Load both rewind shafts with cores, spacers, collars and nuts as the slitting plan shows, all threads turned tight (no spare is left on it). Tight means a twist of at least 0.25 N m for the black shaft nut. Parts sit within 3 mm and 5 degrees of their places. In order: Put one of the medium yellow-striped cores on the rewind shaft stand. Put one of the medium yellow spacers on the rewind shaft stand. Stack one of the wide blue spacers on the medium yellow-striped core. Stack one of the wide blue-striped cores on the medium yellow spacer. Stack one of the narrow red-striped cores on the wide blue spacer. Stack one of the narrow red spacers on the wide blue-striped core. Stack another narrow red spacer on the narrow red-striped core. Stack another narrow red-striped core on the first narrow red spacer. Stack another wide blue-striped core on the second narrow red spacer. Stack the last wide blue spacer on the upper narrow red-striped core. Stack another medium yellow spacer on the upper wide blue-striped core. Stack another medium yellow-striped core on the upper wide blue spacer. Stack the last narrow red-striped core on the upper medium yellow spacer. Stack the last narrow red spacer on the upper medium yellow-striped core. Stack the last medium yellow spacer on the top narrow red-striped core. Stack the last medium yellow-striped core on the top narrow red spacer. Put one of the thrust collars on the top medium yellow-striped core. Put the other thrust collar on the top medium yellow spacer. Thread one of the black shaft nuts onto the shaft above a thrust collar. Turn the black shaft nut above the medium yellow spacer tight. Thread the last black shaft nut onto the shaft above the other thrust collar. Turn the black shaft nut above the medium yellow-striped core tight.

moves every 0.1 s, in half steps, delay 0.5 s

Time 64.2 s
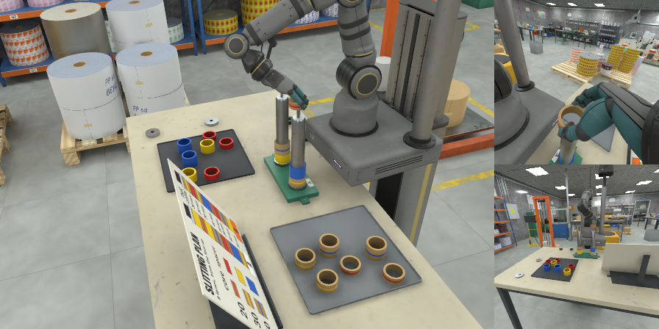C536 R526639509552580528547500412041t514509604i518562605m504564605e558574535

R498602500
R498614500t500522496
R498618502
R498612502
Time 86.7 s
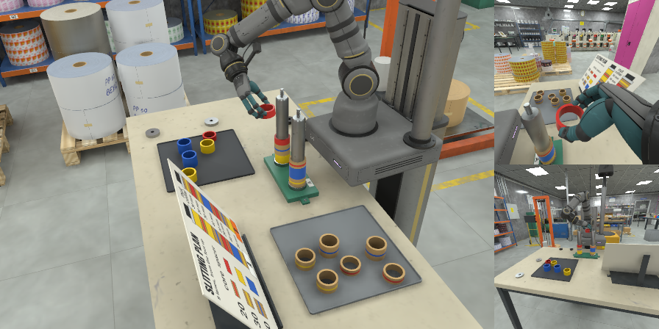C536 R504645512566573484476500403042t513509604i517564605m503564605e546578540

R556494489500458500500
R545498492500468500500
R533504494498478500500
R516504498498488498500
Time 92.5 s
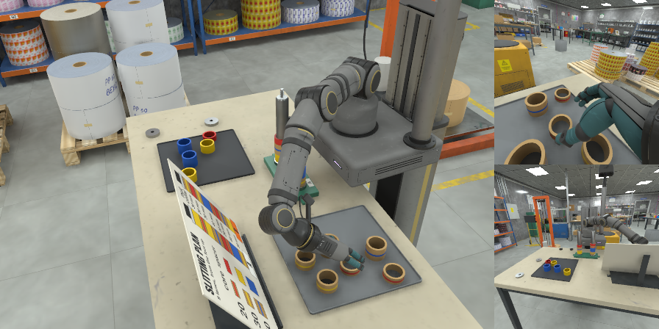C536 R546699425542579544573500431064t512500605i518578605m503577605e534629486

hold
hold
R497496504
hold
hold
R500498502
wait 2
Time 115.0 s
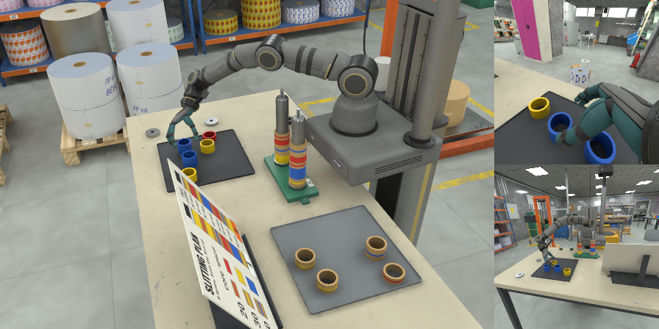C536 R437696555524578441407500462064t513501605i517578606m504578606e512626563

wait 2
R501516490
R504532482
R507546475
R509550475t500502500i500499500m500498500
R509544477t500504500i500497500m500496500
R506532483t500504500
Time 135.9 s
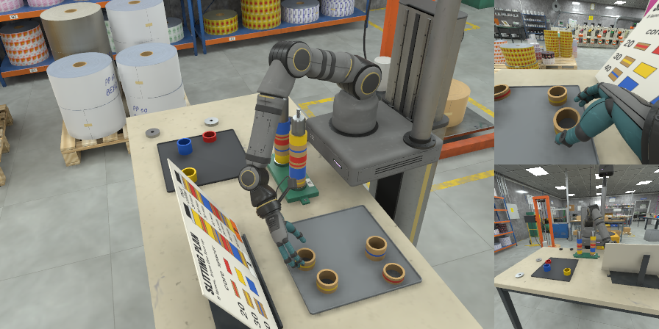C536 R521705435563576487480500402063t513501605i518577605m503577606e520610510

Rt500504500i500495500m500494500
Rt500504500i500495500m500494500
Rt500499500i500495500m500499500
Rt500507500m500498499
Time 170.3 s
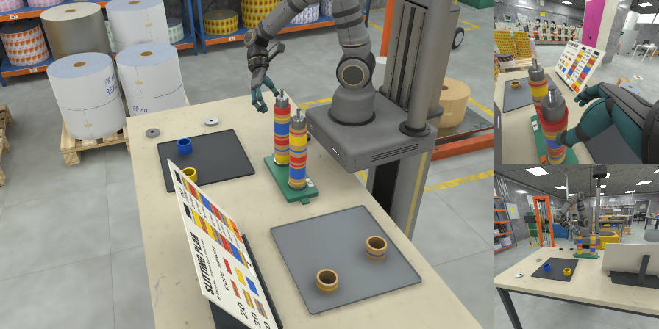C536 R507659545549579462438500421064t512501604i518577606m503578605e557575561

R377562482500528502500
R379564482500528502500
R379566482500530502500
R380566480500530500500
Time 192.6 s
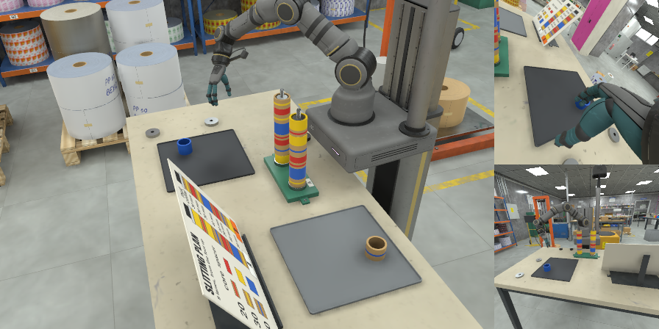C536 R467680598514598489439500420068t512499605i518579605m503579605e528600581

R490530511
hold
hold
R500500500
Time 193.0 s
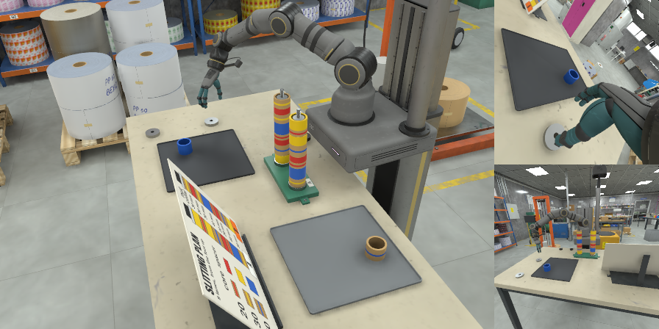C536 R457691613503600497432500427068t512499605i518579605m503579605e524612589

hold
hold
hold
R500516498
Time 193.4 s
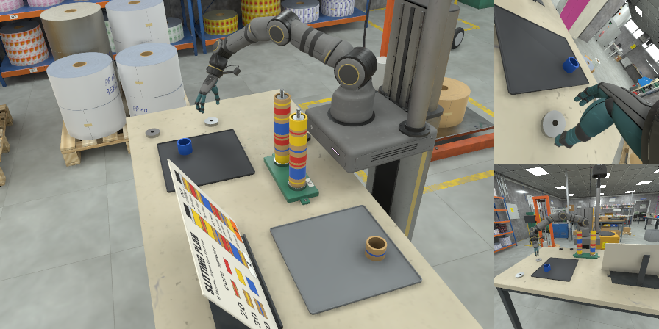C536 R454698617500600499430500429068t512499605i518579605m503579605e523618591

R500532498
R502548498
R502552498
R500554498
R500550498
R500540500
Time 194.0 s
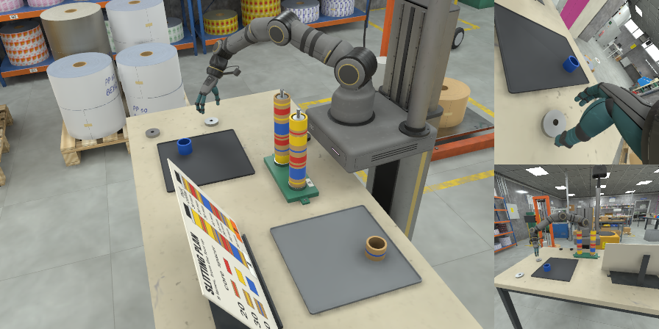C536 R454699617500600500430500429068t512499605i518579605m503579605e523618591

R500528500t500502500i500498500m500498500
R500516500t500505500i500496500m500495500
R500508500i500496500
Rt500504500i500496500m500495500
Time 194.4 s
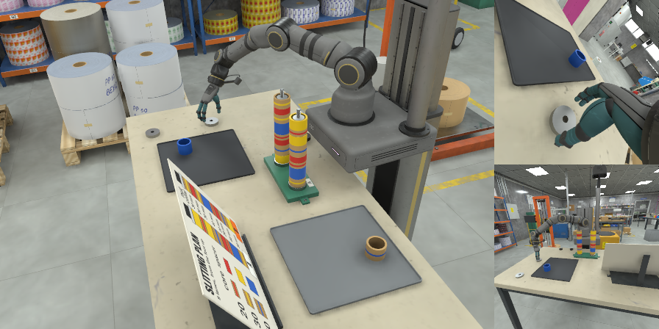C536 R454708617500600500430500429068t512499605i518579605m503579605e522623592

Rt500504500i500496500m500495500
Rt500504500i500496500m500495500
Rt500504500i500496500m500495500
Rt500504500i500496500m500495500
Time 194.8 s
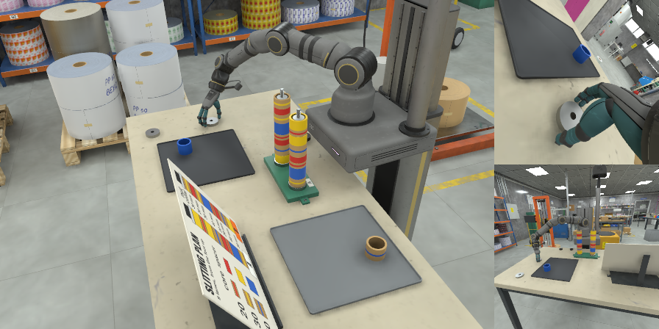C536 R455713617500600500430500429063t512501605i518577605m503577605e522627593

Rt500504500i500496500m500495500
Rt500499500i500495500m500500499
Rt500499500i500495500
Ri500498500m500501500
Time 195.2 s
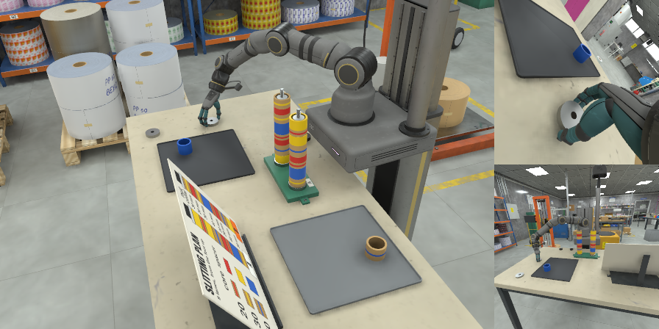C536 R455713617500600500430500429053t512506605i518572605m503571605e522627593

Rt501511499i500495499m500496499
Rt502523497i500489498m500492499
Rt502530494i500484497m501489498
Rt502528495i499483497
Rt502529494i499481496m501489498
hold
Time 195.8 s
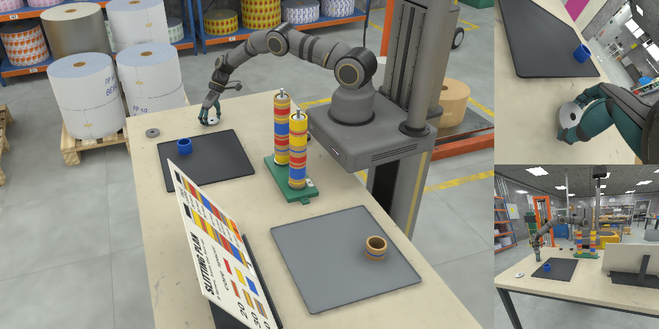C536 R455713617500600500430500429050t512506605i518567606m503570605e522627593

hold
hold
hold
hold
R500498498
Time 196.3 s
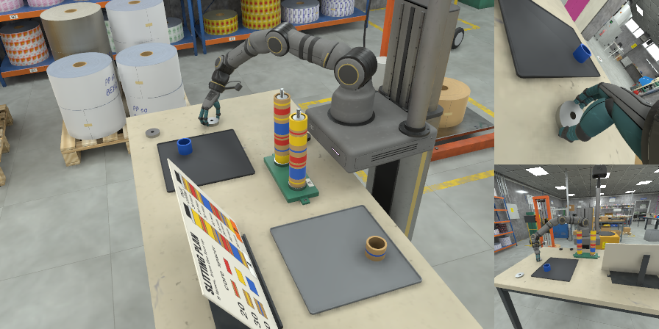C536 R455713617500600500430500429044t513509605i518566605m503567605e522627593

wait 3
R503470494
R508438487500496500500e503444480
R521410464500490500500
R536400442500482500500
R547398422500476500500
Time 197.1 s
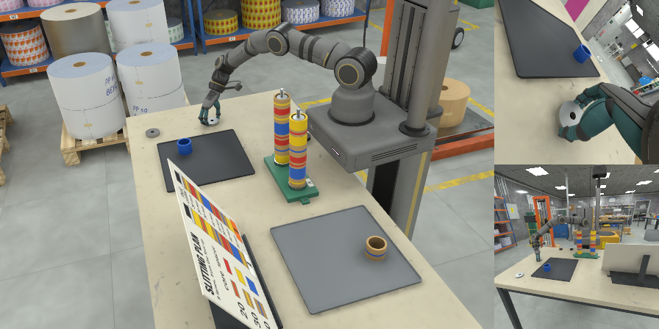C536 R455713617500600500430500429044t513509605i518566605m503567605e522627593

R556402411500472500500
R559406405500472500500
R561410405500472498500
R561410403498472498500
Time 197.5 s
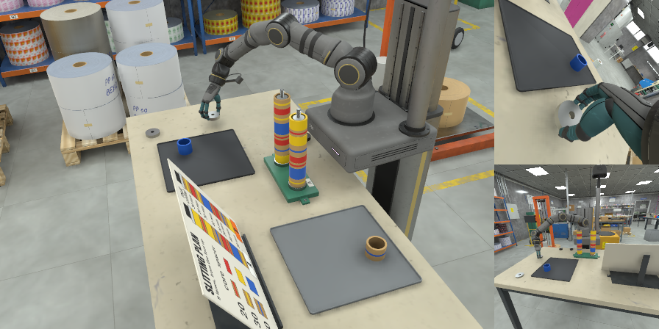C536 R457703613500600500432500427043t513510605i518566605m503566605e522619590

R563412404498470498500
R565414404498472498500
R565416404498472498500
R568418402498472498500
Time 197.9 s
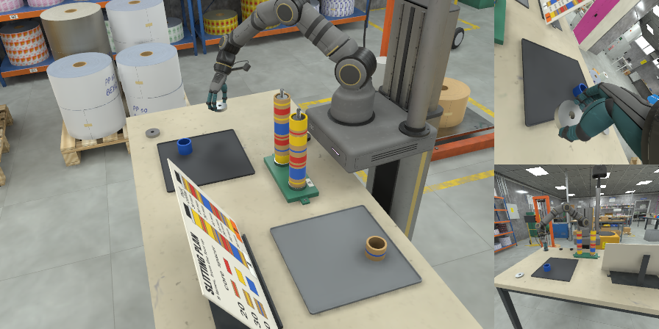C536 R466686599499600501444500417043t513510605i518566605m503566605e528599582

R570418402500472498500
R572420403500474498500
R574422403500474498500
R574426403498474498500
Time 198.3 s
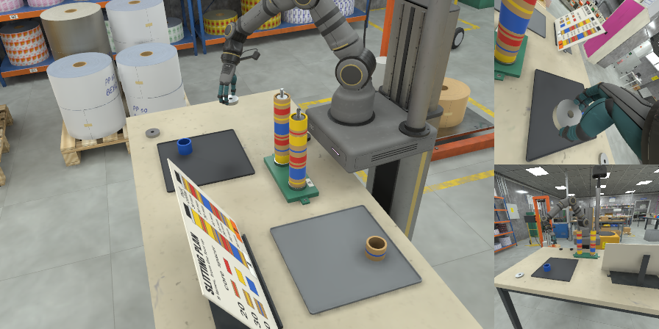C536 R477671582499600500458500409042t512510605i518566605m503564605e539585572

R574426403498476498500
R573432409498478498500
R568438416500480498500
R555454433498484500500
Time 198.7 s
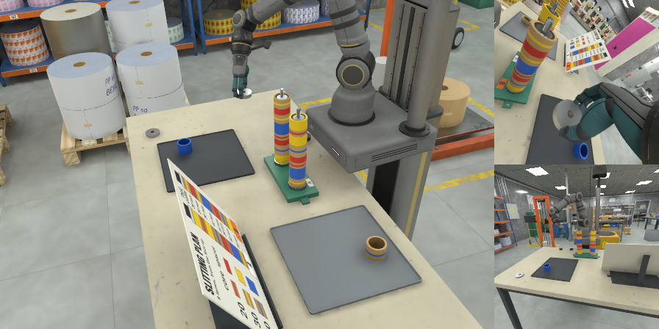C536 R489658565499600501473500404042t512510605i518566605m503564605e554576563

R539468451498488500500
R520484472
R508492489500496498500
R500498498
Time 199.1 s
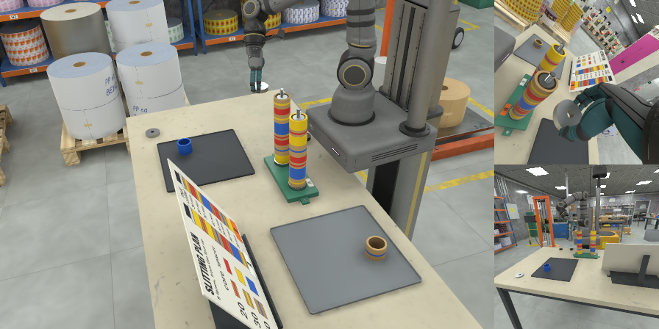C536 R501645549500600500486500401042t512510605i518566605m503564605e571573555

hold
R498500500
hold
hold
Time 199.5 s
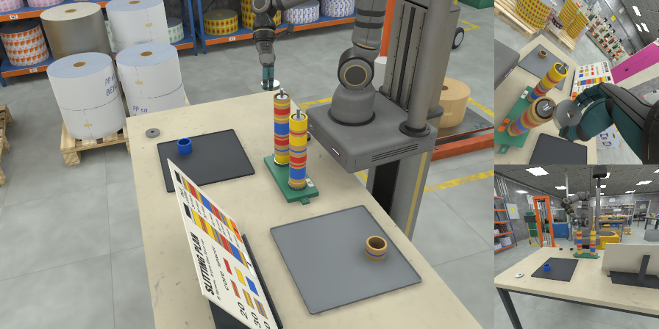C536 R508640541499600500493500400042t512510605i518566605m503564605e580573552

hold
R496500501
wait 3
R520502499
R541504495t504529494i499481496m500494499
R549504494
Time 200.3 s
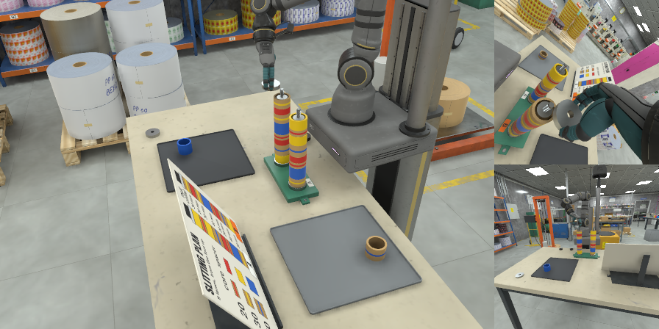C536 R508640541500600500494500400042t512510605i518566605m503564605e580573552

R541504495
R522504499
R508506501
R500508500
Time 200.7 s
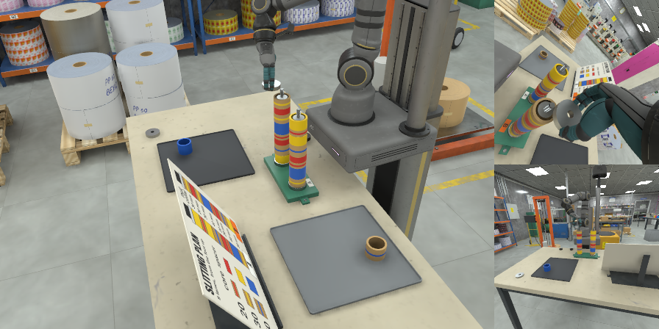C536 R509640541500600500493500400042t512510605i518566605m503564605e581573552

R498508500
R498506500
R498506500
hold
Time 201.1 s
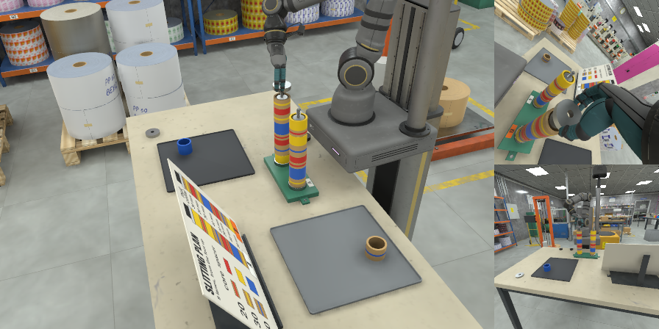C536 R516641540500600500493500400042t514510605i518567605m503564605e588574550

hold
hold
R500514500t502528493m501493498
R500526500
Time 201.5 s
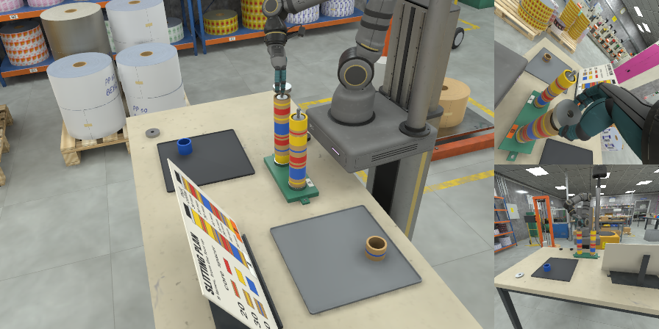C536 R516643540500600500493500400042t514510605i518567605m503564605e588574550

R498530500
R498524500t502521496i499485497m501495499
R498514500t501507500i499495500m500498500
Rt500499500i500501500m500501500
Rt500499500i500501500m500501500
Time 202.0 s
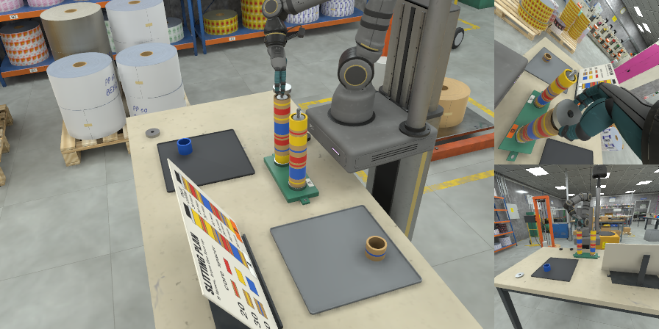C536 R516644540500600500493500400042t514510605i518566605m503564605e588574551

Rt500499500i500502500m500502500
Rt500498500i500502500m500503500
Rt500495500i500506500m500507500
Rt500491500i500511500m500512500
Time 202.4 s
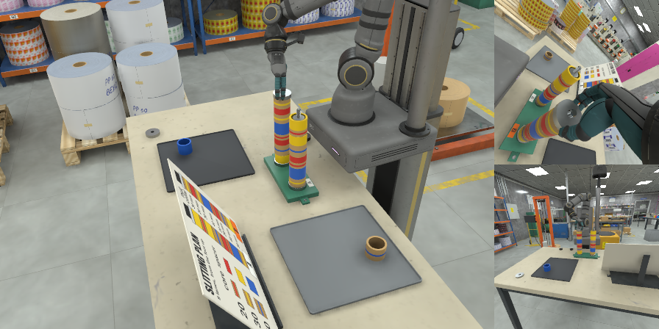C536 R516648540500600500493500400043t513510605i518567605m503564605e586574551

Rm500512500
hold
Rt500498500
hold
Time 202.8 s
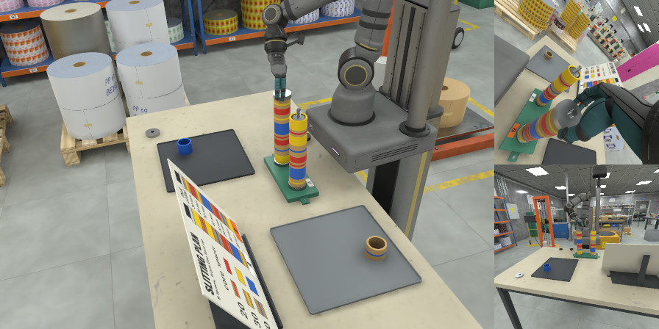C536 R516648540500600500493500400049t513507605i518569606m503567605e586574551

Rt500501500
hold
hold
R492476503500502500500
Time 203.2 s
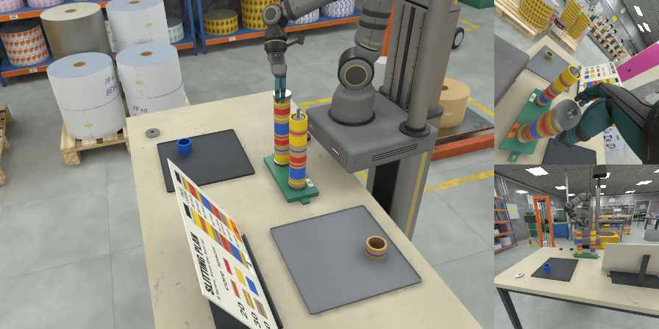C536 R516648540500600500493500400068t513498605i518580606m503579605e586574551

R481458506500506500500
R446466515500514500500
R412494523498524500500
R387522531498530500500
R381538532500534500500
R380546534500534500500
R380550534500536502500
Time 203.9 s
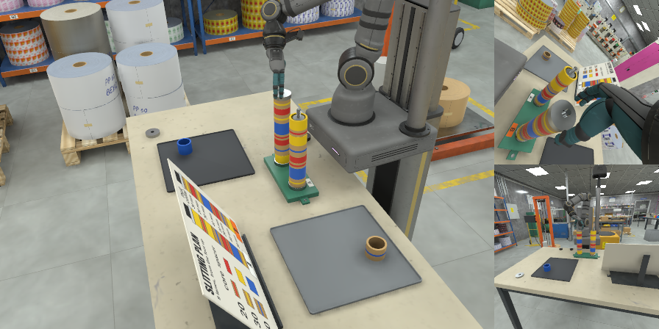C536 R514644541500600500492500400068t513499605i518580606m503580605e586574551

R380552534500536502500
R382552535502536502500
R384554535502536502500
R386554535502534502500
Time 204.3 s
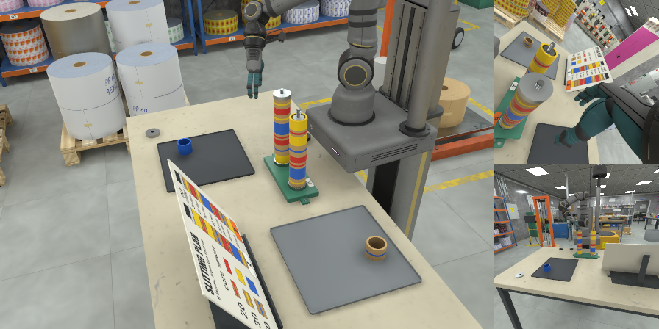C536 R496647545501600500475500403068t513499605i518580606m503580605e573573554

R393554532500532502500
R403550529500530502500
R424540522500524502500
R448530515502518502500
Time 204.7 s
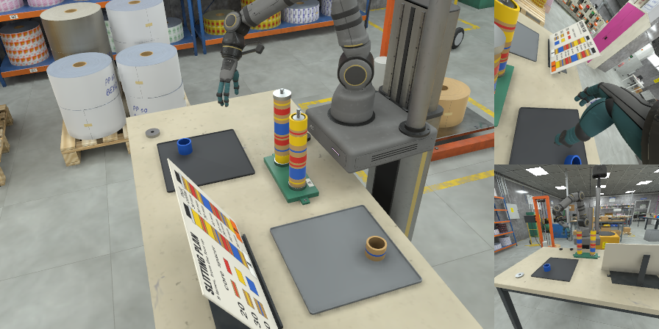C536 R476656551501600500455500410068t513499605i518580606m503580605e555575559

R473516508
hold
R496500501
hold
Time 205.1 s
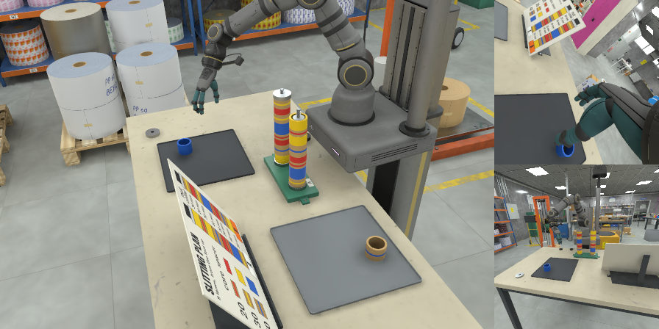C536 R458665557501600499440500420068t513499605i518580606m503580605e540582562

hold
B500499500
B502491500
B504478500
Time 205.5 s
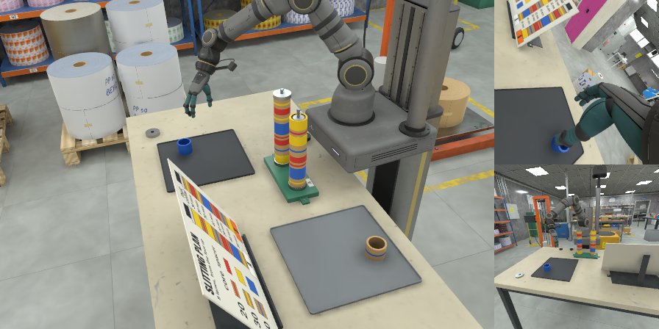C536 R453668558500600500435500424068t513499605i518580606m503580605e535585563

B507463500
B509452500
B511445500
B511445500
B509450499
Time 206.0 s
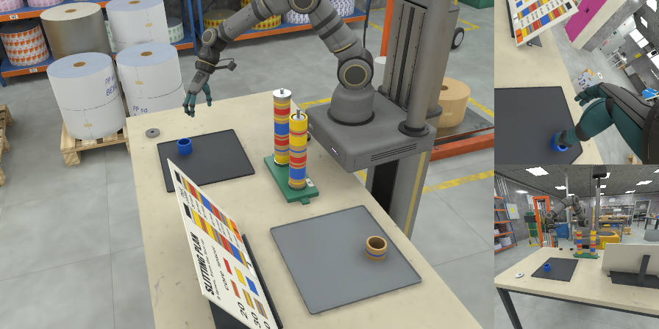C536 R452667560500600500435500424068t513499605i518580606m503580605e535585564

B507460499
B505474500
B503489500
hold
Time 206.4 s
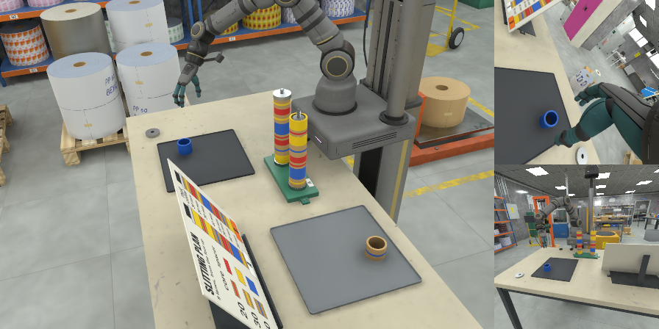C536 R441668579500600500435500424068t513499605i518580606m503580605e525585580

hold
hold
hold
hold
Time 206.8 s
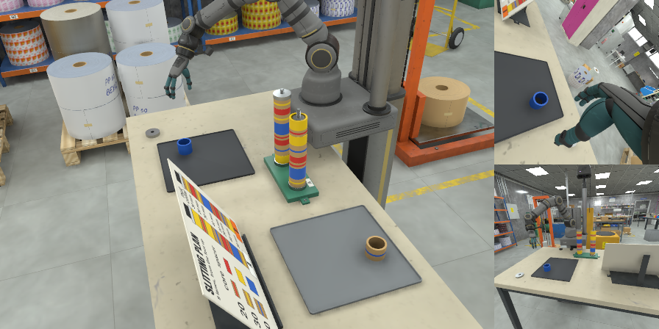C536 R433668592500600500435500424068t513499605i518580606m503580605e516585596

R500500500
hold
hold
R479510505500506500500
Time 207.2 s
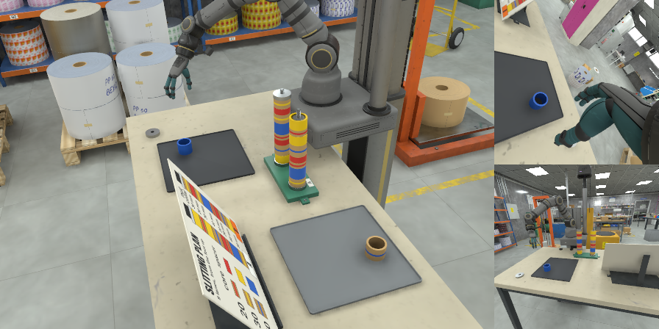C536 R434668592500600500435500424068t513499605i518580606m503580605e516585596

R456524512500512500500
R429540521500522500500
R414552527500528500500
R405560530500532500500
R403564529500532500500
R403568529500534502500
R407572528502534502500
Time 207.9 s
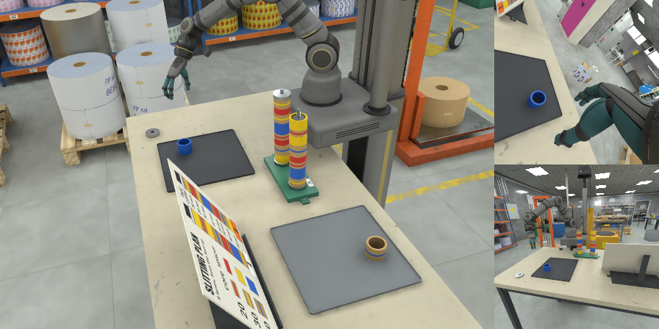C536 R431669592500600500433500426068t513499605i518580606m503580605e514587596

R420574524502530502500
R439574518502524502500
R462562511
R481546506500508502500
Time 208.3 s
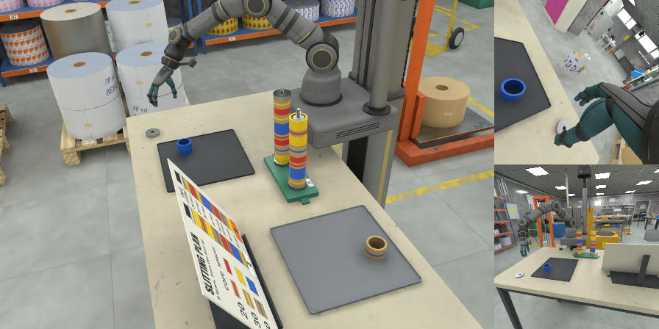C536 R416679597501600500421501438068t513499605i518580606m503580605e502599597

R494526503
hold
hold
hold
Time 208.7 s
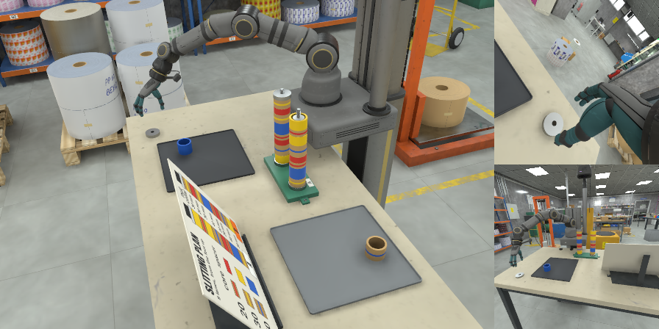C536 R401691601501600500412501453068t513499605i518580606m503580605e493615598

R500500500
R500502500
R500516498
R501532494
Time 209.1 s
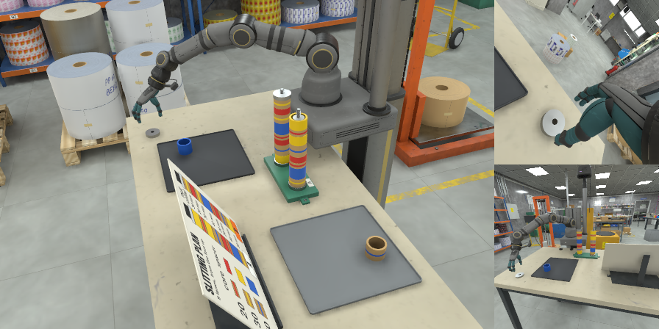C536 R399697602500600500410500456068t513499605i518580606m503580605e491621598

R501546494
R501552496
R500554498
R500552498
R500540500
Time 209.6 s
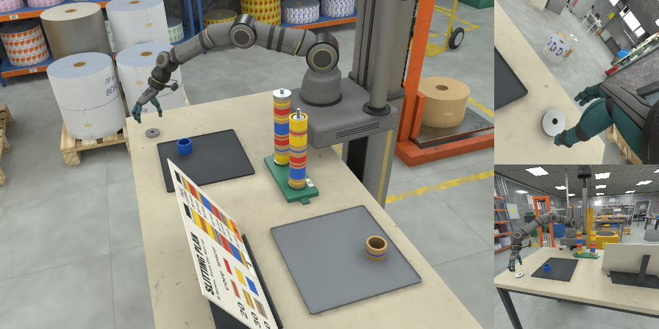C536 R399698602500600500410500456068t513499605i518580606m503580605e491621598

R500530500t500502500i500498500m500497500
R500516500t500504500i500496500m500495500
R500508500
Rt499504500i500496500m500495500
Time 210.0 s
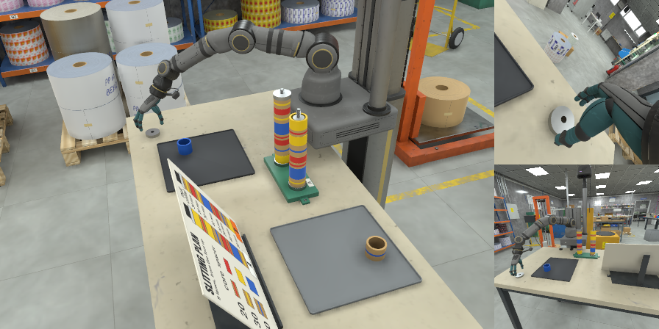C536 R399707601500600500410500456068t513499605i518580606m503580605e490626599

R500502500t499504500i500496500m500495500
Rt500504500i500496500m500495500
Rt500504500i500496500m500495500
Rt500504500i500496500m500495500
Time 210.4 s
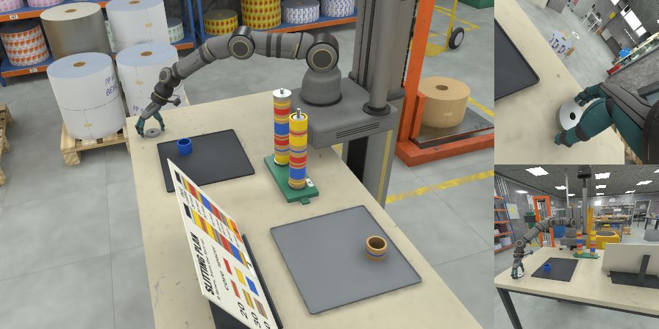C536 R399713601500600500410500456064t513501605i518578606m503578605e490631599

Rt500504500i500495500m500495500
Rt500504500i500495500m500495500
Rt500499500i500495500m501500500
Rt500505500i500498500m500499500
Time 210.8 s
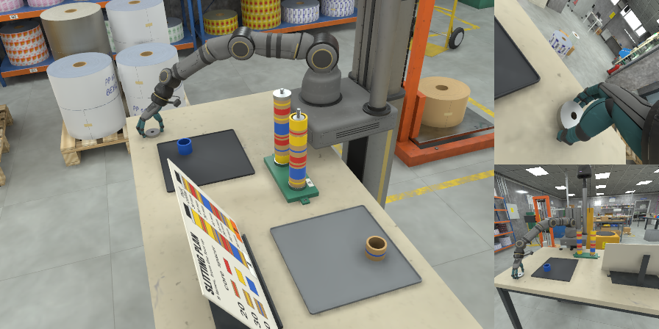C536 R399713601500600500410500456054t513505605i518573605m503572605e489631599

Rt501516498i499492499m500495499
Rt502527495i499486497m500492498
Rt502528494i499484497m500490498
Rt502528493i499481496m501488497
R502498500m501487497
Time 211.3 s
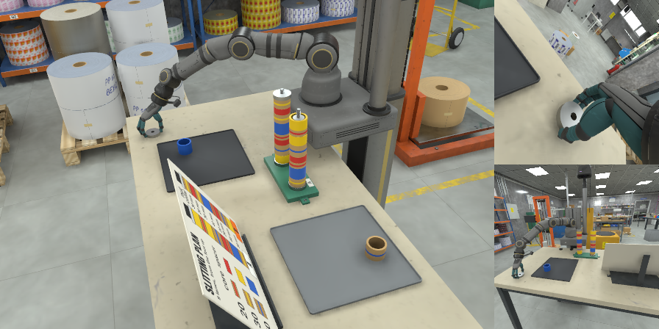C536 R399713601500600500410500456047t513508605i518568606m503567605e489631599

hold
hold
hold
R504470501
